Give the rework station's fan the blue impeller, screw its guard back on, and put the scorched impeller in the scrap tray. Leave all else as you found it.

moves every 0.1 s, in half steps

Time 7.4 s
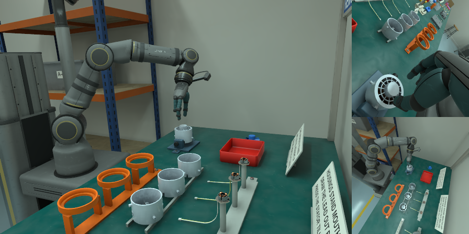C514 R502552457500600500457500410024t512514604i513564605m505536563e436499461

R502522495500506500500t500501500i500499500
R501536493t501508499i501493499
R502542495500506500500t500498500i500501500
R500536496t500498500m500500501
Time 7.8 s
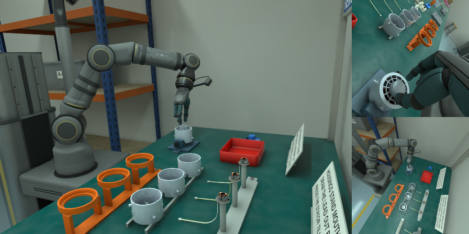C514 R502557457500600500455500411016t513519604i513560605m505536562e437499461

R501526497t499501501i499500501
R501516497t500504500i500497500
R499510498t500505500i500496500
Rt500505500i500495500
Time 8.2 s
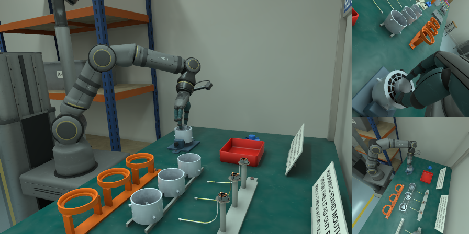C514 R502560457500600500454500411014t513521604i513559605m505536563e438500461

Rt500504500
Rt500499500
Rt500506498i500493498m500500499
Rt501514496i502486496m500500497
Rt502520493i503481493
R501500497500486500500t502519494m500500497
R501502497500460500500t502519494i503481494m500500497
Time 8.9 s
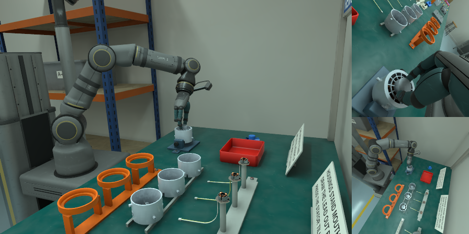C514 R502561457500600500455500411010t513524604i513556605m505536560e437500461

R501502497500424500500
R499500498502392499500m500500497
R501500497502368499500t500519494
R501500497500356500500
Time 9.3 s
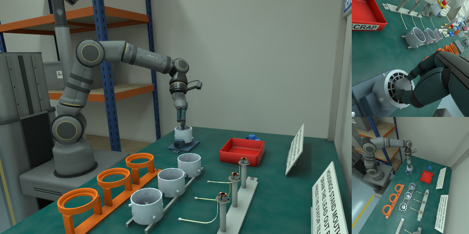C514 R502561457500600501501501400010t515524604i513556605m505536556e427494459

R504500498499352498500t498519494i502481493m500500498
R504498498499352498500
R504498498500356500500
R504498498500362500500t502519493m500501498
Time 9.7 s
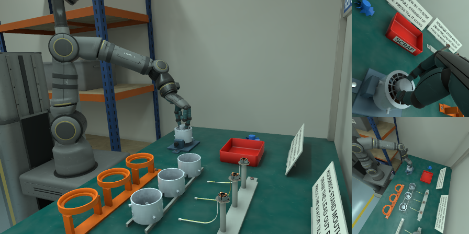C514 R502561456499600501573501432010t512523604i512556605m505536554e409490454

R505498497500370500500
R505496497501378497500
R506496499501384497500
R506496499501388497500
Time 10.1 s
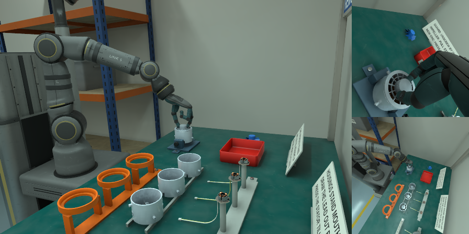C514 R502560456498600501600502493011t513523604i512555605m505537553e402490451

R505496502501386497500
R505496502501382497500
R504496503501372497500
R504498503501362497500
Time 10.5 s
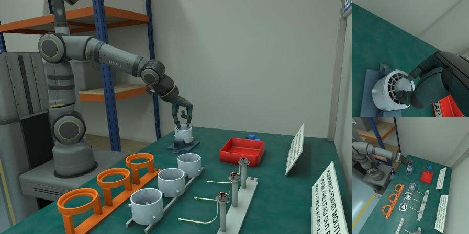C514 R503560456498600500585502552011t513523604i513555605m505537553e409490450

R502498504503354496500e628524545
R499500503504350498500
R499500503502348499500
R496502502503350501500t499520494
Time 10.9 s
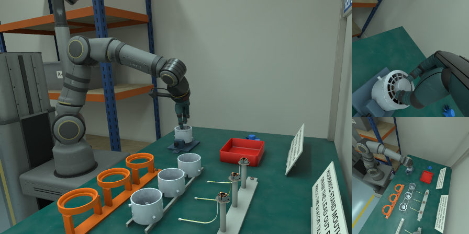C514 R503560456500600499533501594011t514523604i513555605m505537553e428495456

R498502501501364502500
R498502501502386504500t499516495i503486495
R498498501501422502500t500506499i501494499
R498496501t501499500i500501500
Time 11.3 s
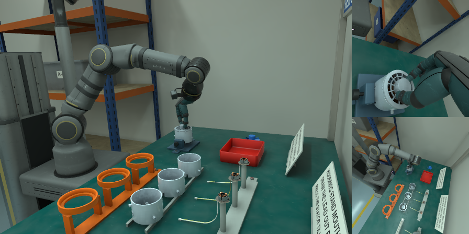C514 R503560457501600500459500591011t514522604i513555605m505537553e442502457

Rt500499500
Rt500499500i500502500
Rt500498500i500502500
Rt500495500i500505500m500500501
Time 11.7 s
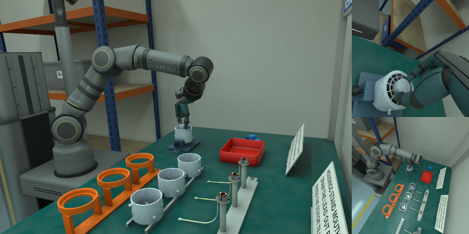C514 R503560457501600500452500588016t515519605i513558605m505537553e443503457

Rt499495499m500499505
Rt498497500m500498506
Ri500502500m500499506
Rm500500505
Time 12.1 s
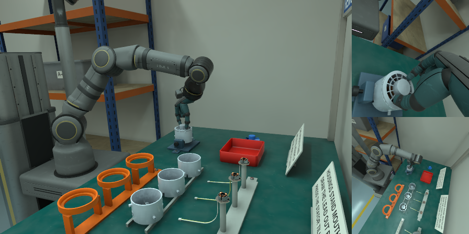C514 R502560457500600500452500588021t513515604i513562605m505536559e443503457

R498498496t500501500
Rt500501500m500501502
hold
hold
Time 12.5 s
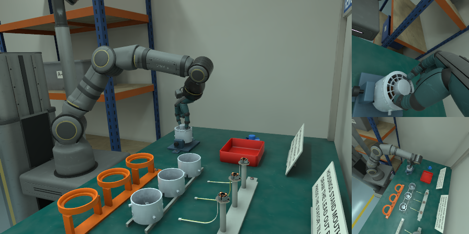C514 R502560457500600500452500588021t513516605i513563605m505537562e443503457

hold
R501500497500526500500
R501500497500556500500e470480501
R500498496500596500500
R499494498500622500500
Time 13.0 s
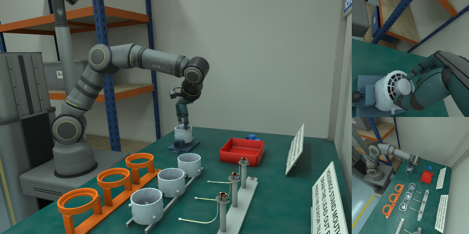C514 R502560457500600500467500594021t513516605i513563605m505537562e439501457

R501492497500638500500
R502494499502646499500
R502496499502648499500
R502496499502648499500
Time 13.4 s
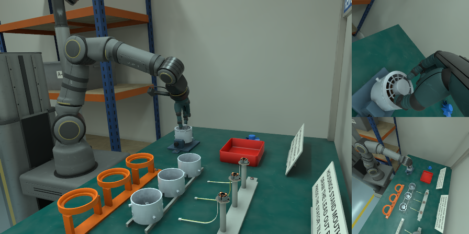C514 R503559457500600499548501588021t513516605i513563605m505537562e421492454

R504496498500640500500
R506494499502630499500
R506494499501622497500
R506494499500618496500
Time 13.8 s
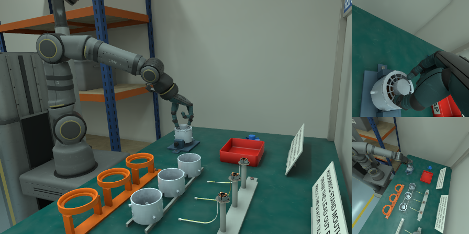C514 R503559456498600500594502533021t513516605i513563605m505537562e405490448

R505494497500618496500
R503496496501620497500
R502498495499624498500
R502498495499632498500
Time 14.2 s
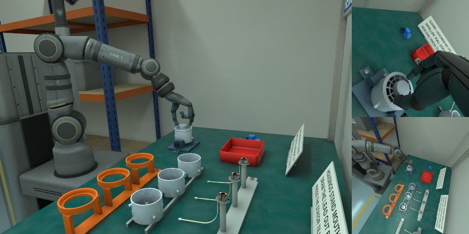C514 R503559456498600501595502470021t513516605i513563605m505537562e403490452

R500500496498640496500
R500500496498646496500
R499500498496650497500
R497502499497650499500
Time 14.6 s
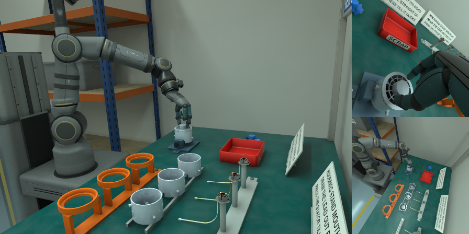C514 R503559456499600501548501412021t513516605i513563605m505537562e415491456

R497504499497650499500
R497506499498638501500
R497506499498620501500t500501500
R499504498498586501500t500505500i500496500
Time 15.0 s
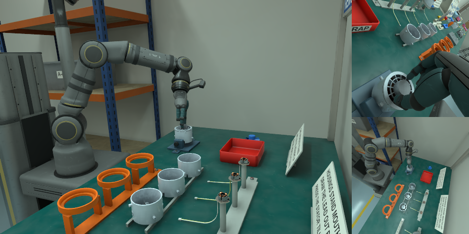C514 R503559456500600501481501402021t513516605i513563605m505537562e433497460

R499504498500550500500
R499502498500522500500t500505500i500496500
Rt500504500i500496500
Rt500499500i500496500
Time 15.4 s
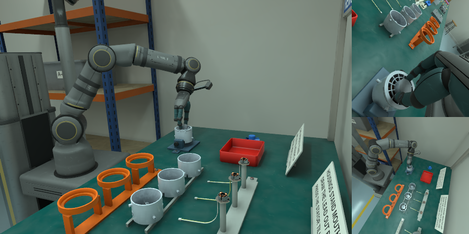C514 R502560456500600500453500412015t513521605i513559605m505537562e438500461

Ri500496500
Rt500501500i500499500
Rt500509498i501494498m500500499
R499500498500494500500t501516496i502488496m500500497
R499500498500470500500t501519495i502484495
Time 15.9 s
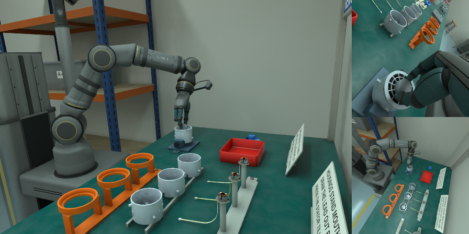C514 R502560456500600500454500411011t513522604i513555605m505537560e438500461

R499500498500440500500t501517495m500500497
R499500498500404500500t501517495m500500497
R499500498500378500500
R499500498500360500500m500500497
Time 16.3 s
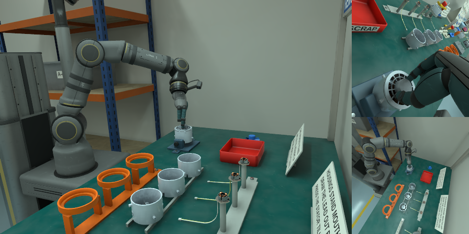C514 R502560456500600500502500400011t513523604i513555605m505537557e429495459

R501498497500354500500
R501498497500352500500
R503498496500352500500m500500498
R503496496499358498500
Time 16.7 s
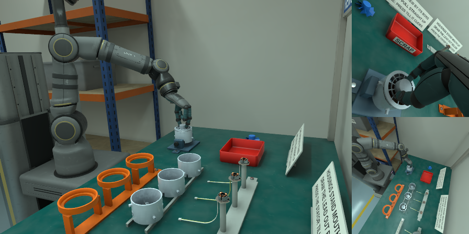C514 R503560456499600501566501425011t513523604i513555605m506537555e411490455

R503498496500366500500
R505496496501376497500m500501499e461500470
R505496497502384499500
R505496497501388497500
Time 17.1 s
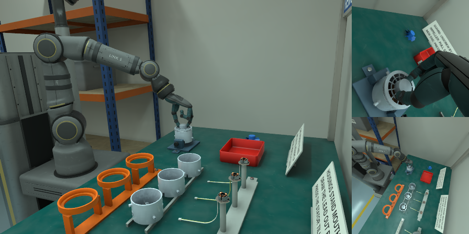C514 R503560456498600500600502494011t513523604i513555605m506538553e402490451

R505496497502386499500
R506496499502384499500
R504496500504376498500
R503496501503366496500
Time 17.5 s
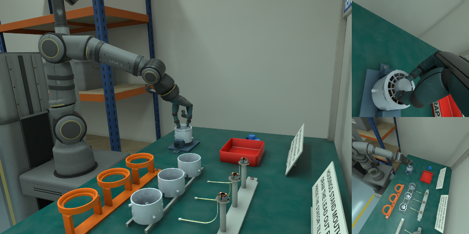C514 R503560456498600499584503554011t514523604i513555605m506538553e407490449

R503498501505358496500
R502498499504352498500
R500500500504350498500
R499500498503350501500
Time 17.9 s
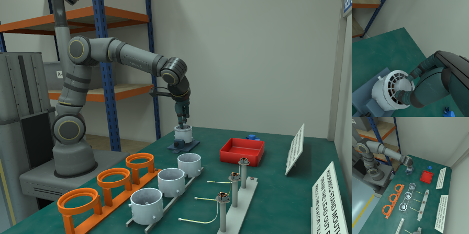C514 R503560456500600498531502595011t514523604i513555605m506538553e426494456

R499500498504360503500e617560517
R499498498504376503500
R499496498504408503500
R499492498501444502500
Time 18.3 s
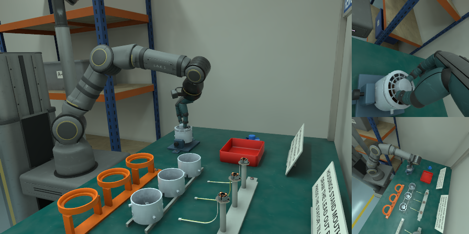C514 R502560456501600500458500591011t514523604i512555605m506538553e442502458

R500490500501474502500
hold
R500494500t499516495i503484495
hold
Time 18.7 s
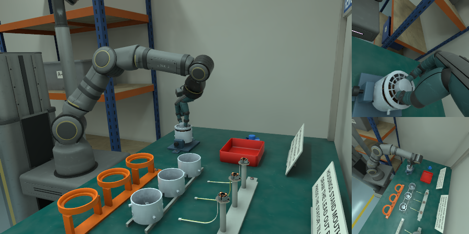C514 R502558457500600500452500588011t512523604i513556605m506538553e444504458

R499498498
hold
R500496500500502500500
R500484504500514500500t503516495
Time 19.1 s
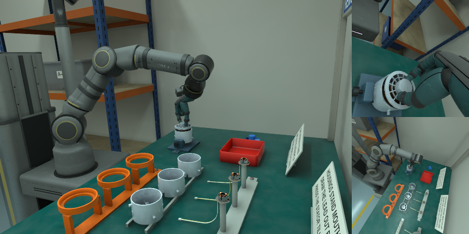C514 R502558457500600500452500588011t511523604i514556605m506538553e444504458

R503472514500528500500
R505472538500550500500
R511484564500570500500
R513494587500586500500
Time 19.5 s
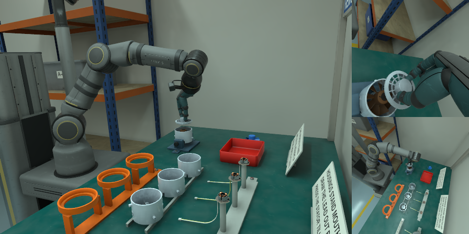C514 R504555463500600499477500597011t512523604i514556605m506538553e439500458

R517500599502594499500
R516502601502598499500
R516508601502598499500
R514530593502598499500
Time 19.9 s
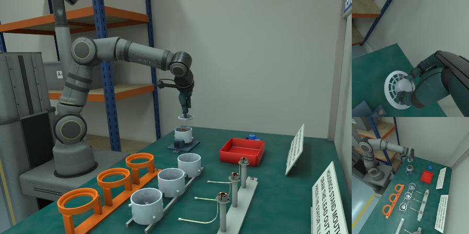C514 R506555477500600500523501597011t512523604i514556605m506538553e427494460

R513554582502594499500
R509582556502578499500
R504598531499558498500t504516495
R501590511499536498500e504504518
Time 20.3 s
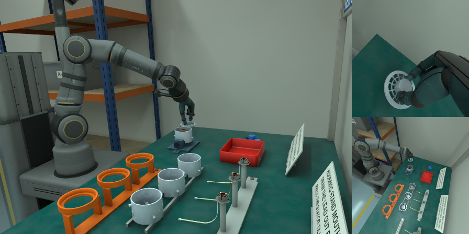C514 R508568488500600500566500575011t513523604i514556605m506538553e420492460

R501568502499522498500t502512497i501488496
R499540498t499504499i500496499
R501520497500506500500t498500500i500501500
Rt499499500i501501500
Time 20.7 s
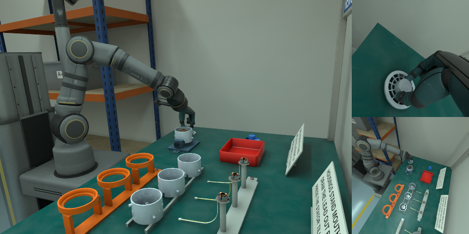C514 R507575488500600500571500571013t512522604i513557605m506538553e421493462

Rt499498500i500502500
Rt500498500
Rt500495500i500504500m500500501
Rm500499505
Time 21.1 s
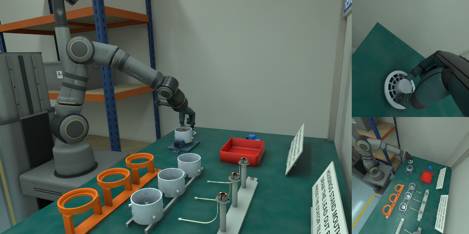C514 R508575488500600500571500570018t512519604i513560605m506538554e422493462

Ri500503500m500500505
Rm500500505
R499490498t501499500m500500505
R499472498500502500500
